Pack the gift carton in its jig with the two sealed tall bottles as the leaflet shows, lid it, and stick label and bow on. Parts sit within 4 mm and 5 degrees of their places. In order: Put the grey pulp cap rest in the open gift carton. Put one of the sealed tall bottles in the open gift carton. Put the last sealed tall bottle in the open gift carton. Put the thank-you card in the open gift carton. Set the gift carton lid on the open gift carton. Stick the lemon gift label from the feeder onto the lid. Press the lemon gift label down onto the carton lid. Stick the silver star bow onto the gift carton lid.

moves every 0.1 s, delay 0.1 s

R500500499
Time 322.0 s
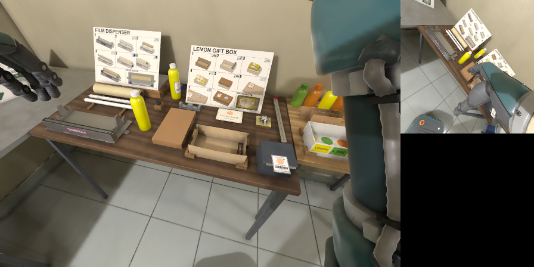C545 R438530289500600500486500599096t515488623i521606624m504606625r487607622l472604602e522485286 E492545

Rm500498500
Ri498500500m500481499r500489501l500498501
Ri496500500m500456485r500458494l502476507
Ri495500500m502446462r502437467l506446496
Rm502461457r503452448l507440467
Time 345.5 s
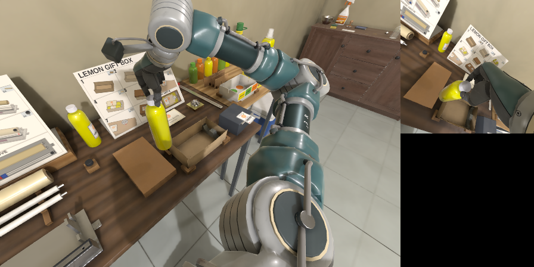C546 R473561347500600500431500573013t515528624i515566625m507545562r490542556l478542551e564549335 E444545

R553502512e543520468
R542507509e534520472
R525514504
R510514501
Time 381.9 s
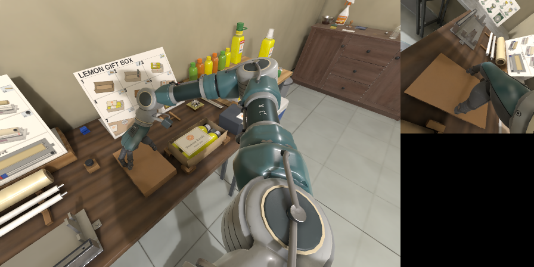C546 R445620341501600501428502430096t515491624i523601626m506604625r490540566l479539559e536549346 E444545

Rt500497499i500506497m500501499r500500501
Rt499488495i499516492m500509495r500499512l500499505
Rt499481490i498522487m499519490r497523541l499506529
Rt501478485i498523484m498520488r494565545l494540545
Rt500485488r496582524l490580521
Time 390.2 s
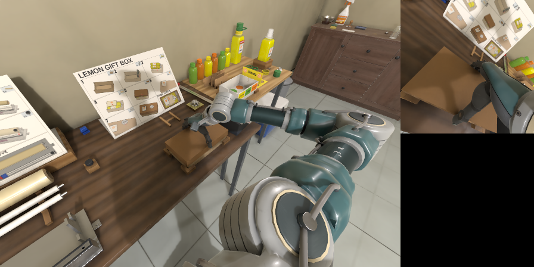C546 R496620366500600498431502572096t515474615i522621615m504621617r488621612l472612597e587565312 E444545

Rt500509504i500492504m500496501
Rt500503501i500498501m500499500r500499500
Rt499500500i500501500m500501500r500501499
Rt499499499i500501499m500501499r500502499l500501499
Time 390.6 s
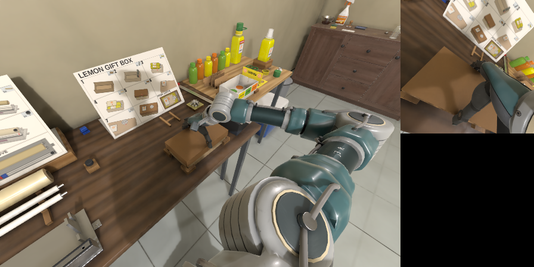C546 R496620366500600498431502572096t515473615i522623614m504622616r488622612l472612597e587565312 E444545

Rt499497498i500501499m500501498r500502498l500502498
Rt500497498i500501499m500502498r500502498l500503497
Rt500494494i500504495m500505495r500505495l500506495
Rt500494494i500505494m500506495r500505496l499508492
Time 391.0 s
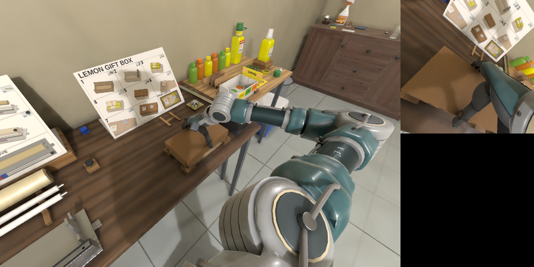C546 R496621366500600498431502572096t515468611i522625611m504625613r488625609l472615594e587564312 E444545

Ri499504496l498508491
Rt500499499i499501499m500501499l498506493
R499498499l499504496
R499491499i500499501l499503496
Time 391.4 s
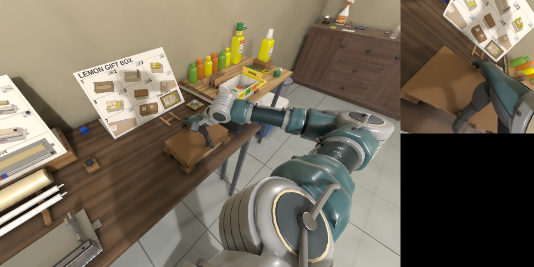C546 R496621365500600498431502572096t515465607i521629608m504629609r488629606l470623586e587565312 E444545

R500484499
R500482499l500501499
R500483499
R499489499
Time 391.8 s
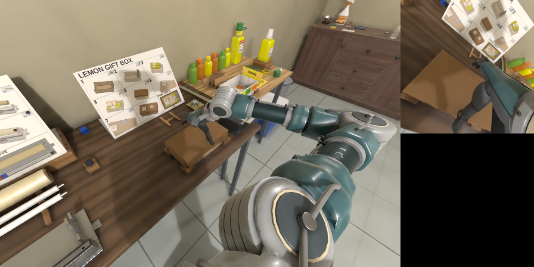C546 R496614366500600498431501572096t515465607i521628608m504629609r488629606l470624584e587564312 E444545

hold
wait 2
Rt500501501i500499501m500499501
Rt500505505i498494506m500481506r499492504l500498502
Rt503512510i496486511m500442500r499455509l500483514
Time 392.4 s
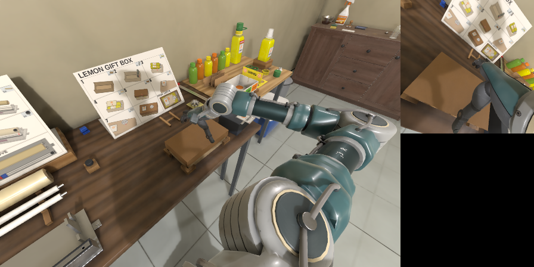C546 R496613366500600498431502572096t515465608i521628609m504627610r488628606l470624585e587564312 E444545

Rt499518513i495481513m501425476r501421486l505442517
Rt501517510i496484509m502443461r502429463l509422488
Rt501511505m502475471r501463457l508440460
Rt500505502m501494488l503476461
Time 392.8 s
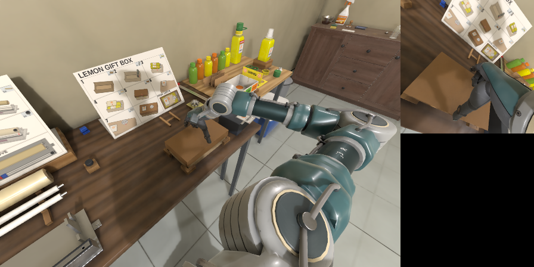C546 R496613366500600498431502572078t516484622i515608623m505547584r489544585l477549590e587564312 E444545

Rm500498494r501498492l501497484
Rr501500498
R504497500501500501500t499511502i500495502m500499497r501500496l501501497
R512494502503500503500t499512502i500489502e510509484
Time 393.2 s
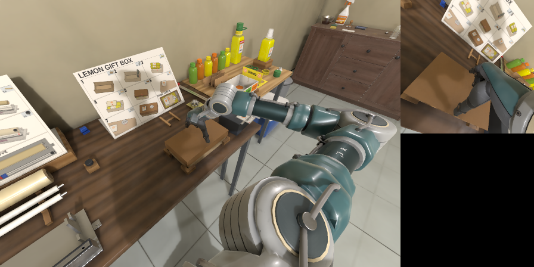C546 R496613366500600498431501572072t515488623i515606624m506544575r490541570l479539563e587564312 E444545

R525491505506499506500t500511501i500489502e517516469
R538489509509499509500t500510500i500488500
R549490512512498512500t500509500i500490500
R558494514514498514500t500509499i500491499e519525438
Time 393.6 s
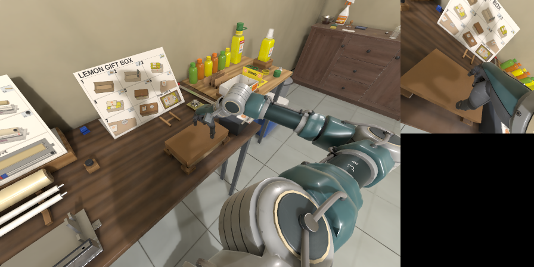C546 R507609369490599508430488571048t515504625i515590626m506543574r490540566l479539560e595571295 E444545

R562496515515498516500t500510500i500489500e511532439
R563497516515498516500t500510500i500489500e499542449
R561498516515498515500t500510500i500489500e490543464
R555499515514497514500t500508500i500495500e495522478
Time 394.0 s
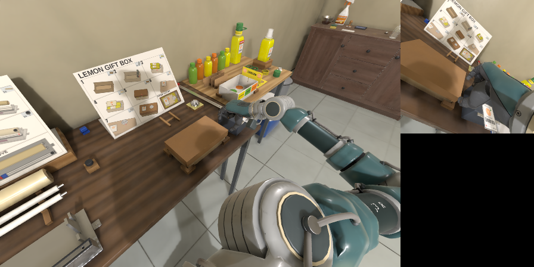C546 R532607376468591527435458563029t515516625i515576626m506543574r490540566l479539560e596586274 E444545

R550500514513497513500t500502500i500496500e503497490
R548500514512498511500t500499500i500499500e503494498
R543502512511499510500t501506499i501491499m500500499r500500499l500500499e497506503
R531504509509499508500t500502500i500499500m500501500r499500500l500499500e492515506
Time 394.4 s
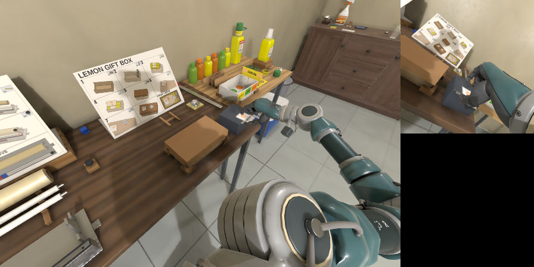C546 R553607383452578541442437552023t515520625i515572626m506543574r490540566l479539560e596586271 E444545

R519505506506499506500m500500501l500499500e492515507
R507503503m500500501
R501501500
Rr501500500l500501500
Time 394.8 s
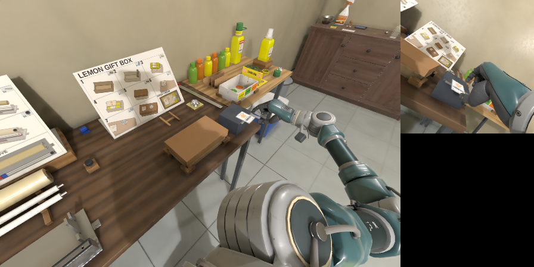C546 R560608385446570546447429546020t515522625i515571626m506543574r490540566l479538560e594590272 E444545

hold
hold
hold
R498500501
hold
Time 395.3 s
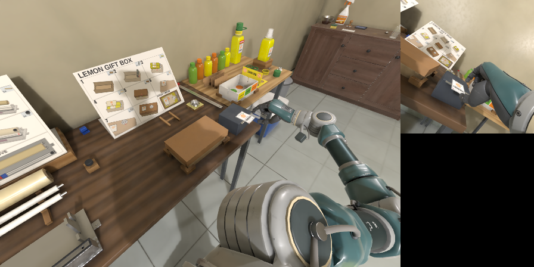C546 R560608385447571546447429547020t515522625i515571626m506543574r490540566l478539560e594590272 E444545

hold
hold
R494507504
R489514508
R487517510
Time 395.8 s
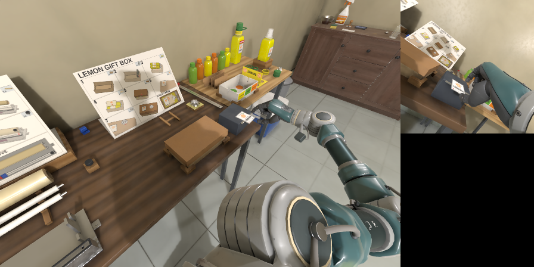C546 R559610386447571546447429547020t515522625i515571626m506543574r490540566l478539560e593592274 E444545

R488514509
R492507505
hold
hold
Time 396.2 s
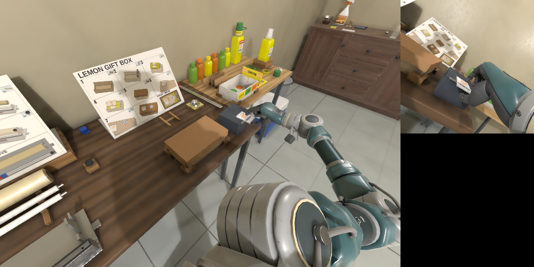C546 R555615389447571546447429547020t515522625i515571626m506543574r490540566l478539560e591594276 E444545

R499500499
R499500500
Rt500506500i500495500
hold
Rt500506500i500494500
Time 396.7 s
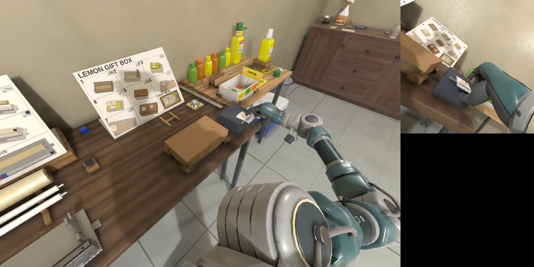C546 R555615389447571546447429547014t515526625i515567626m506543574r490540566l478539560e591594277 E444545

Rt500505500i500494500
Rt500505500i500494500
Rt500505500i500494500
Rt500505500i501494500
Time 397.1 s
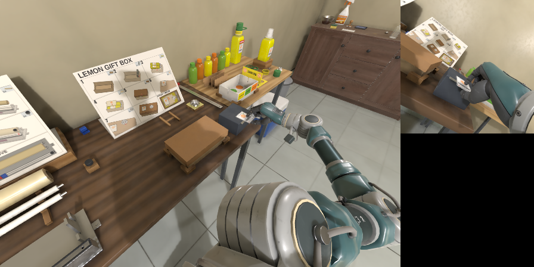C546 R555615389447571546447429547005t515532625i516560626m506543574r490540566l478539560e591594277 E444545

Rt500505500i501494500
Rt500505500i501494500
Rt500506499i501494499
R499495499t500506499i500499499
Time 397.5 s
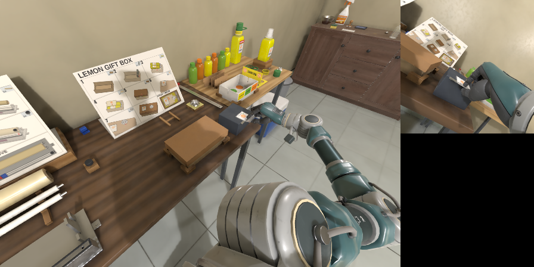C546 R555615389447571546447429547000t515539625i516555626m506543574r490540566l478539560e591594277 E444545

R501488498t500503499i500495498
R501480496500501500500t500505498i501491497m500500498r500500498l501500498
R500474493t501506497i502488496m500500497r500500497
R489471489499501499500t501507497i502491497m500500497l501500497e511480491
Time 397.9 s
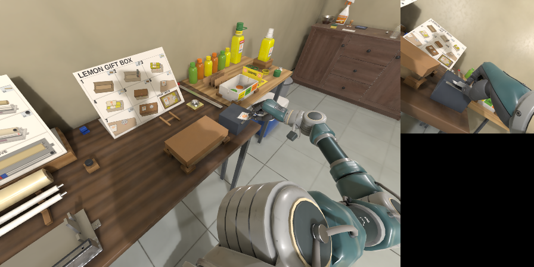C546 R556608388447571547447429547000t515540624i517552625m506543573r491540564l479539558e593591275 E444545

R473470484498502497500m500500497r500500497
R457474479496503496500i501493498m500500497r500500497l500500498
R447479476495504496500m500500497l500500498
R442486475495505497500m500500497r499500497l500500498
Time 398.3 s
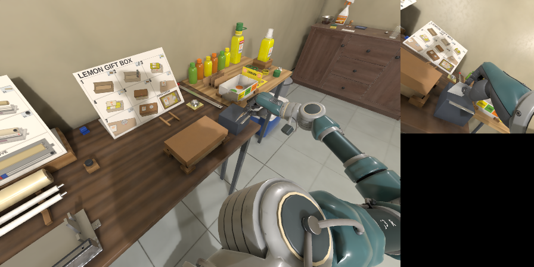C546 R541598380452576545446435553000t515540624i517551625m506544569r491540561l479539555e600577269 E444545

R441493474495505496500
R445497475495504496500t501508498m500500497r500501497l500501498
R452499478496503497500
R457499481497503498500m500500497r500501498l500501498
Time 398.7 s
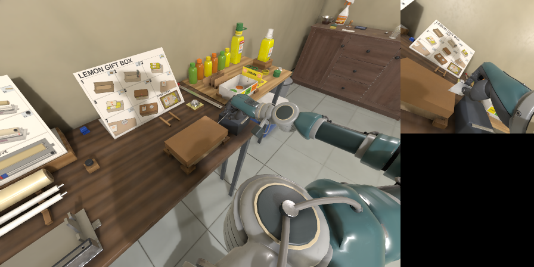C546 R519596371459581541446442561000t515540624i517551625m506544565r490541558l479540553e603548276 E444545

R458500482496503497500
R457501481496503497500
R455503481496504497500m500501499r500501499l500501499e467454548
R455504480496504497500e464469548
